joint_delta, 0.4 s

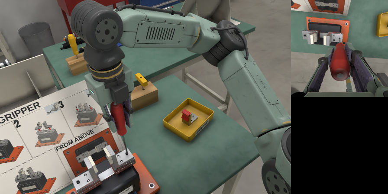R joints 28 112 -59 102 120 -113 -90, 583 194 296, 1 0 -100, -8 -100 0, 26. Torso joints 617. Base. Camera 249 362 697, 59 -45 -67, -66 -74 -8

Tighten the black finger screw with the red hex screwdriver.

R494489511496495489011492 T498 B500500500
